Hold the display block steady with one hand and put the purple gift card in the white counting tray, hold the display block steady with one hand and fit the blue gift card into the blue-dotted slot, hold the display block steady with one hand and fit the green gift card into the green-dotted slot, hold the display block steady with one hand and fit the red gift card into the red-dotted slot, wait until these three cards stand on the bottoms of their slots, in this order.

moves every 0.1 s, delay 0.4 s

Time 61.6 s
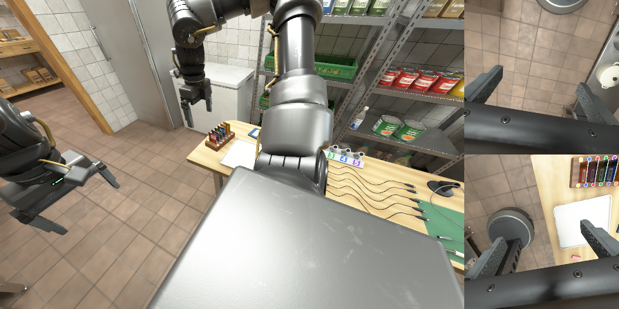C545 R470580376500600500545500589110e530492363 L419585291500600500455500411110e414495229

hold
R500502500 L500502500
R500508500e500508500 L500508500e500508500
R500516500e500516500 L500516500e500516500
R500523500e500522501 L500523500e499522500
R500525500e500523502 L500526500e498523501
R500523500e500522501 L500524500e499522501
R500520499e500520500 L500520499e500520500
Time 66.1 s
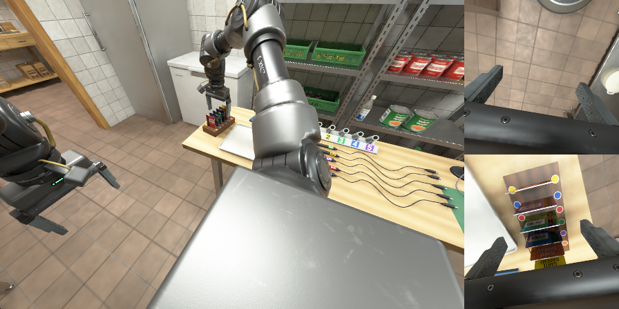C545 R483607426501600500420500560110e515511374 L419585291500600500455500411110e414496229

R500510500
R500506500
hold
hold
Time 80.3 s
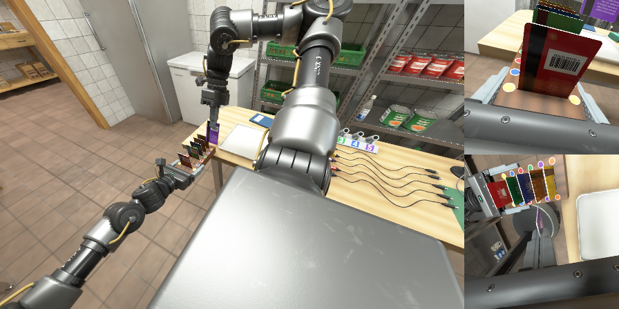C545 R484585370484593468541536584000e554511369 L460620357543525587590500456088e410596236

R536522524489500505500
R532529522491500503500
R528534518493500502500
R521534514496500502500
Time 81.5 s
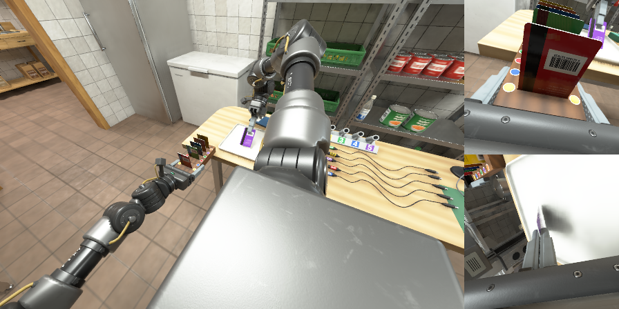C545 R520611394469569435531572562000e547525377 L460620357543525587590500456088e410596236

R500499499500500500514
hold
hold
hold
R501500501
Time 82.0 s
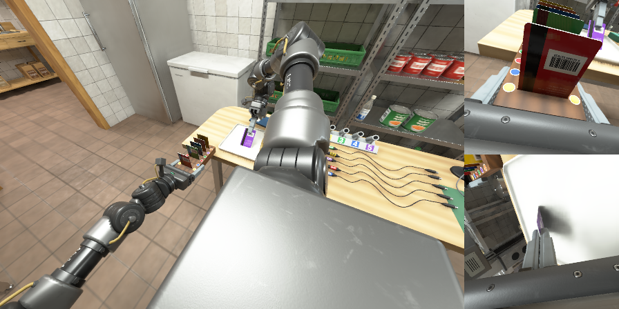C545 R521611394469570435531572562000e547526377 L460620357543525587590500456088e410596237

R504503509
R508505517
R508505519501500500500
R504502515503501499500
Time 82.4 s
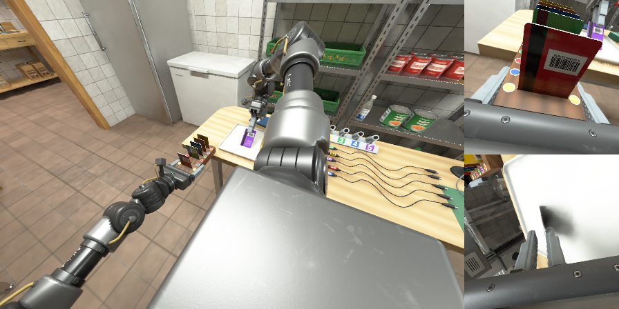C545 R521611394469570435531572562014e547526377 L460620357543525587590500456088e410596237

R497494505505501498500
R490485497507500497500
R482477489510500495500
R477471485513500493500
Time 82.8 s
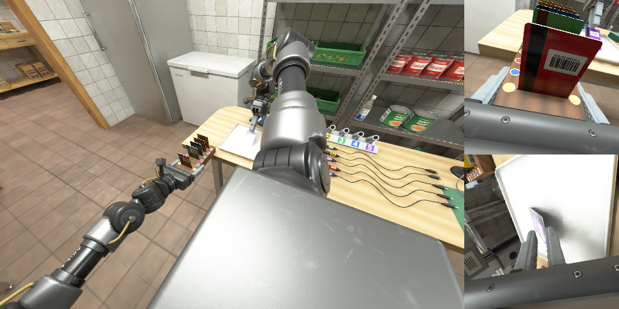C545 R524613401469571436531571563014e542529379 L460620357543525587590500456088e411596236

R474466482515500493500
R471464481515500492500
R467467479515500492500
R463473477515499492500
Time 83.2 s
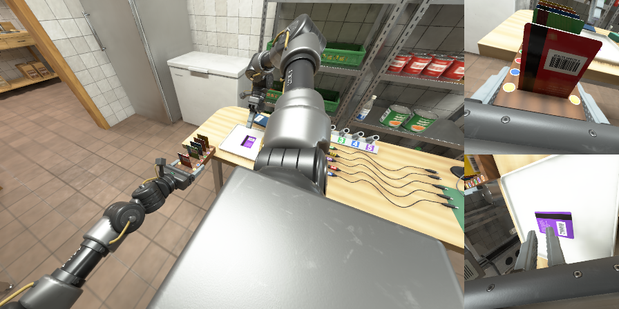C545 R518607399472579445535561571014e546522376 L460620357543525587590500456088e411596236

R460483475514499493500
R458492473512500495500
R455499471511500495500
R455502471510500495500
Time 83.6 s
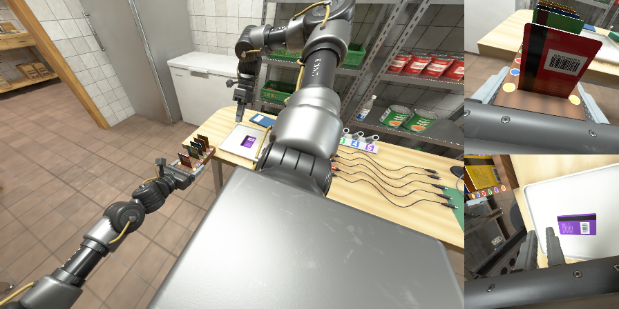C545 R505593391483592465541539582014e558513369 L460620357543525587590500456088e410596237

R455504471509500496500
R455504471509500496500
R459504473508500496500
R465505476507500497500
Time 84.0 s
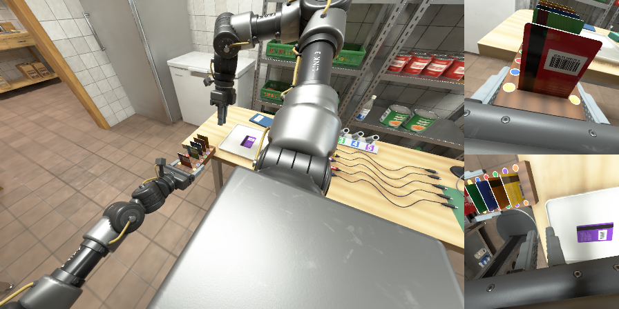C545 R487590380492598482544519588014e552507368 L460620357542525587590500456088e410596237

R474511482505500498500
R485518489503500499500
R493521495
R498521499
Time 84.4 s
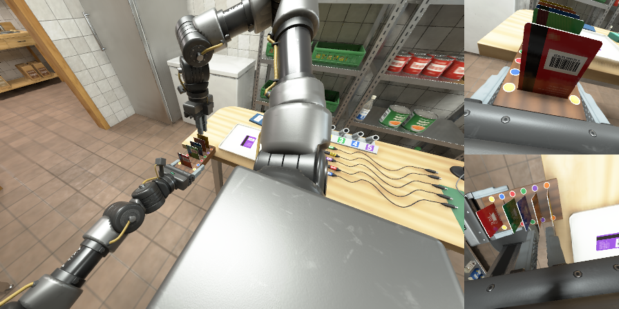C545 R468592367499600497545503589014e527496366 L460620357543525587590500456088e411596237

R500519500
R501517500
R500510499
R500504499
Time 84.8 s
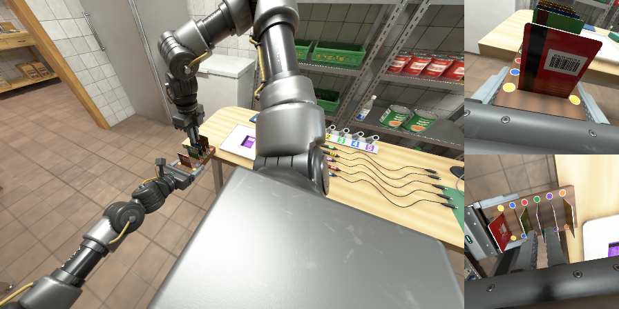C545 R464600365500600500545500590014e518498367 L460620357543525587590500456088e410596236

hold
hold
R500500500500500500486
hold
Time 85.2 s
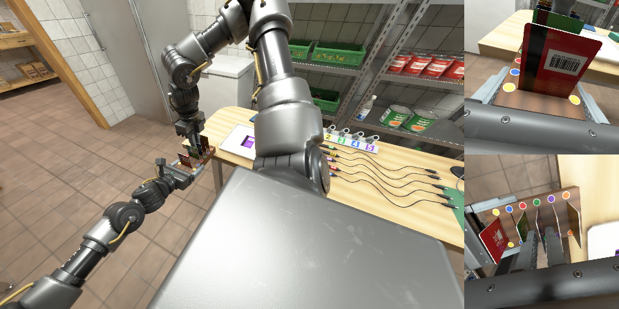C545 R464604364500600500545500590014e516500368 L460620357543525587590500456088e411596236

hold
R501499499
R501496499
R500489499
R500480499
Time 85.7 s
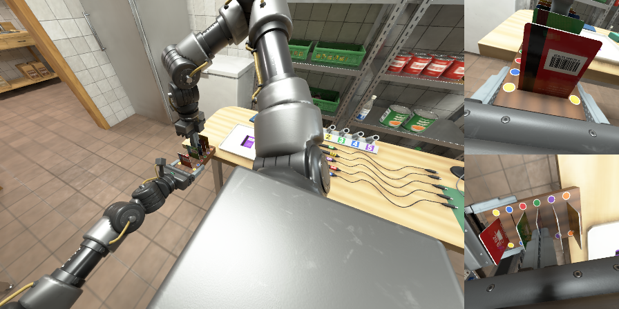C545 R464604365500600500545500590000e516501369 L460620357542525587590500456088e411596237

R500470499
R500463499e512485490
R499459499
R497461495e508485488
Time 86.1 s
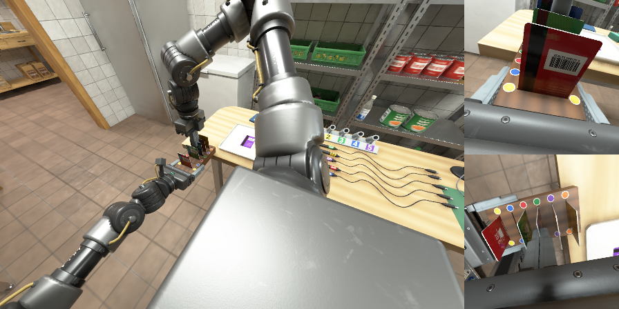C545 R464600365500600500545500590000e518498367 L460620357543525587590500456088e410596236

R494469488e501491492
R490483480e493495495
R488499476e485498498
R489515478e482509507
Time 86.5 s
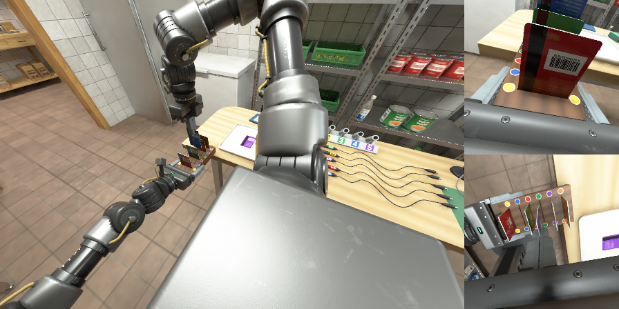C545 R463584364499600500544500590000e523492362 L460620357542525587590500456088e410596237

R493528487e484519514
R498535495e486521514
R500533499e489518511
R501526499
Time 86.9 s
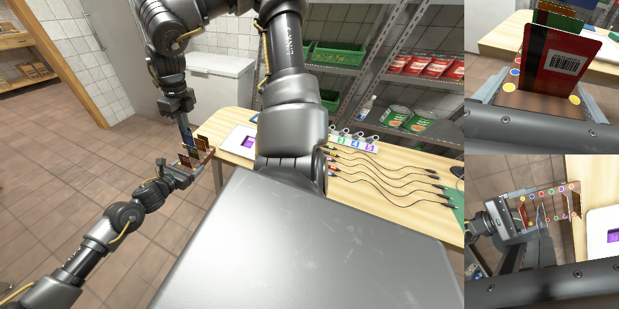C545 R459582355500600500545500590000e518492362 L460621357543525587590500456088e411596237

R500518499
R500510500
R500504500
hold
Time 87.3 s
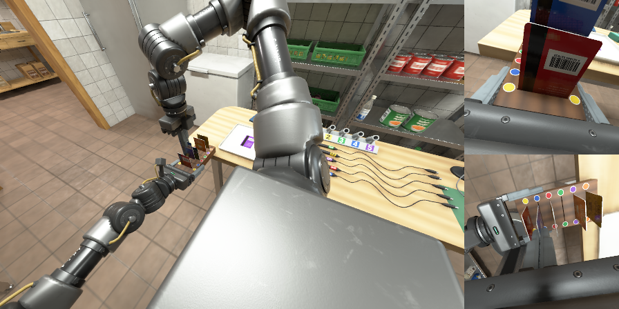C545 R458596354500600500545500589000e513499367 L460620357543525587590500456088e410596236

hold
R500499499
hold
hold
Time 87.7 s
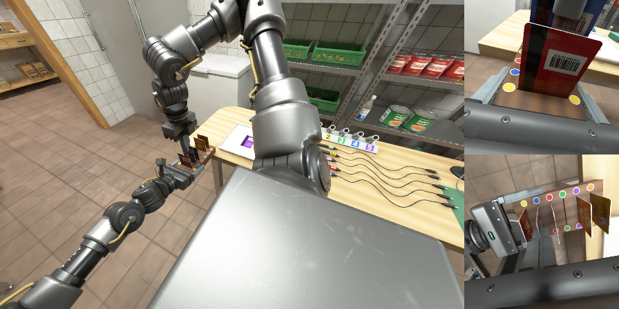C545 R458599354500600500545500589000e512500368 L460620357542525587590500456088e410596237

R500501500
R500502500
R500502499
R500501498
R499501497
hold
R500500500
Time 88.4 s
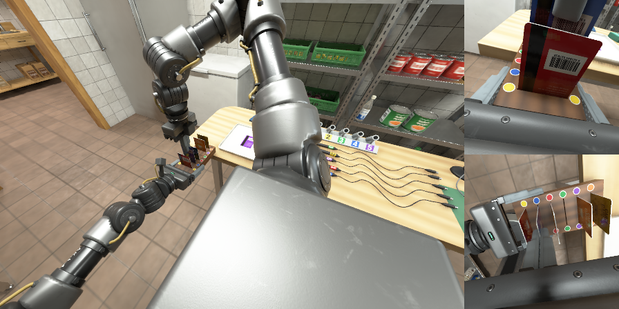C545 R458599354500600500545500590000e512501368 L460620357543525587590500456088e410596237

R501501502
R501502502
R501504500
R500504499
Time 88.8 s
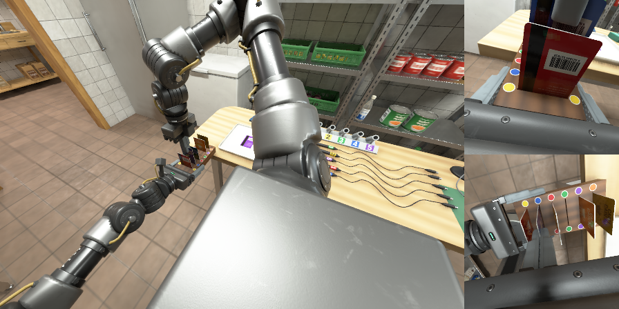C545 R458600353500600500545500590000e511501368 L460620357543525587590500456088e410596237

R500505499
R500505499
R500506499
R500506500
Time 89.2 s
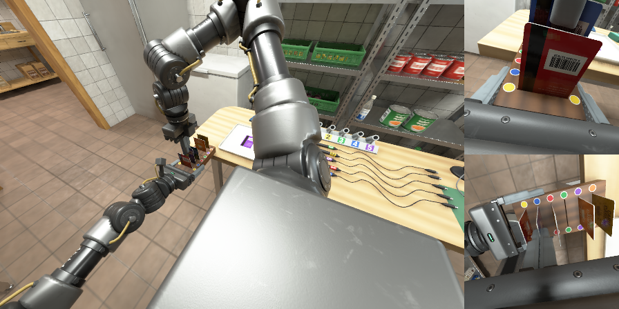C545 R458600354500600500545500590000e511501368 L460620357543525587590500456088e410596237

R500505500
R500503499
hold
hold
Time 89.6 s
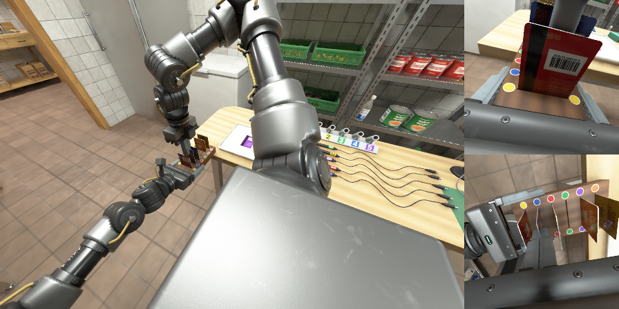C545 R458603354500600500545500590000e510503369 L460620357543525587590500456088e410596237

hold
R500499500500500500514
hold
hold
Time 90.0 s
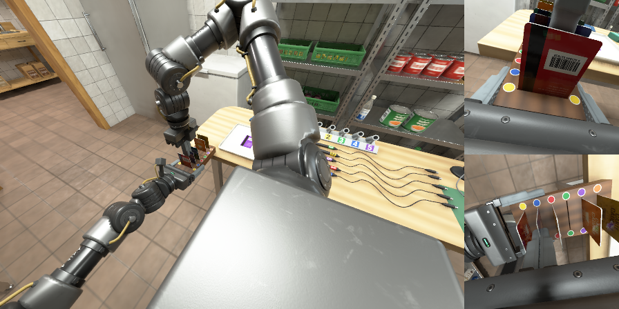C545 R458604353500600500545500590000e509503369 L460620357543525587590500456088e410596237

hold
R500495499
R500485499
R501478500
R501477502
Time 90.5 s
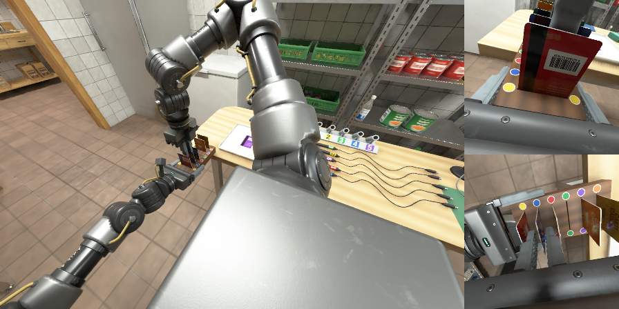C545 R458604354500600500545500590014e510503369 L460620357543525587590500456088e410596237

R503482505
R506490510
R507500512
R506508510
